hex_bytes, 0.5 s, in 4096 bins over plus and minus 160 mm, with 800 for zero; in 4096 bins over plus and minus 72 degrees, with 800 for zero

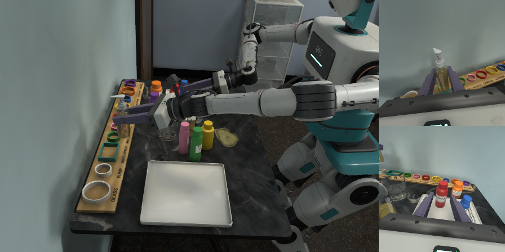R 31 622 1152, -94 35 -1, -1 0 100, 54. L -170 534 810, -91 35 21, 22 0 97, 38. Base. Camera 710, 4 56 82, 100 -7 0

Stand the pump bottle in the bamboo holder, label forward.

8008008008008008009406C643EA5391680A795C4C800800800
